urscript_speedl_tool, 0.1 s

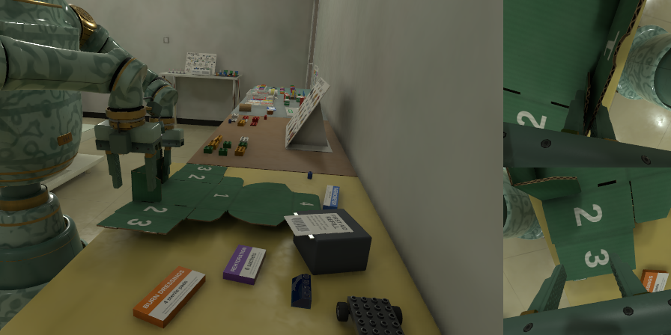R -221 268 635, 2 100 6, 99 -1 -12, 60. L -237 351 929, 2 99 -13, -100 3 7, 10. Base. Camera 1176, 2 33 94, 100 -5 0

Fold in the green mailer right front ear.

speedl(in_tool([-0.126, 0.047, -0.014, 0.01, 0.08, -0.08]), a=5) # right
rq_move(116) # right
speedl(in_tool([0.001, 0.002, -0.009, -0.08, 0.10, -0.01]), a=5) # left
rq_move(254) # left
set_base([0.000, 0.000, 0.00])
